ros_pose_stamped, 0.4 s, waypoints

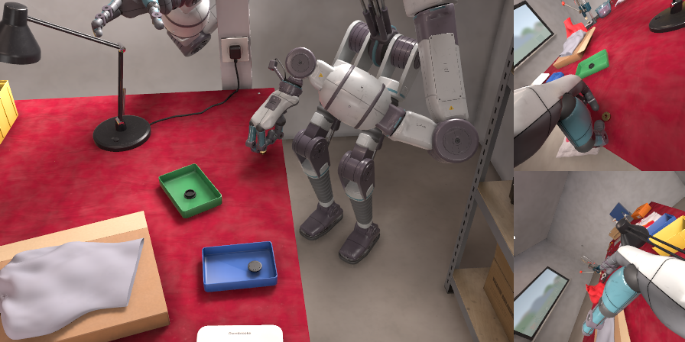R 758 -147 418, 75 66 -10, 66 -75 -1, 119, tips 21 -14 152, 30 130 154, 6 130 154. L 516 58 22, 1 0 -100, -100 0 -1, 13, tips 24 -35 133, 26 -82 135, 8 -54 92. Camera 1470 921 984, -56 -53 -63, -67 74 -3
right_pose: {position: {x: 0.7584, y: -0.1473, z: 0.4175}, orientation: {x: -0.696, y: -0.260, z: -0.625, w: 0.239}}
right_gripper: {position: 0.1190}
right_thumb: {thumb_x: 0.0214, thumb_y: -0.0136, thumb_z: 0.1519}
right_index: {index_x: 0.0299, index_y: 0.1297, index_z: 0.1536}
right_middle: {middle_x: 0.0058, middle_y: 0.1303, middle_z: 0.1545}
left_pose: {position: {x: 0.5163, y: 0.0579, z: 0.0221}, orientation: {x: -0.707, y: 0.707, z: -0.004, w: 0.004}}
left_gripper: {position: 0.0127}
left_thumb: {thumb_x: 0.0243, thumb_y: -0.0349, thumb_z: 0.1331}
left_index: {index_x: 0.0259, index_y: -0.0818, index_z: 0.1354}
left_middle: {middle_x: 0.0085, middle_y: -0.0542, middle_z: 0.0925}

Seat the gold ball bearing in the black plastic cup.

right_pose: {position: {x: 0.7587, y: -0.1473, z: 0.4173}, orientation: {x: -0.696, y: -0.261, z: -0.625, w: 0.240}}
right_thumb: {thumb_x: 0.0212, thumb_y: -0.0135, thumb_z: 0.1519}
right_index: {index_x: 0.0300, index_y: 0.1295, index_z: 0.1536}
right_middle: {middle_x: 0.0057, middle_y: 0.1302, middle_z: 0.1545}
left_pose: {position: {x: 0.5189, y: 0.0473, z: 0.0023}, orientation: {x: -0.707, y: 0.707, z: -0.004, w: 0.005}}
left_gripper: {position: 0.0125}
left_index: {index_x: 0.0256, index_y: -0.0822, index_z: 0.1348}
left_middle: {middle_x: 0.0085, middle_y: -0.0543, middle_z: 0.0925}
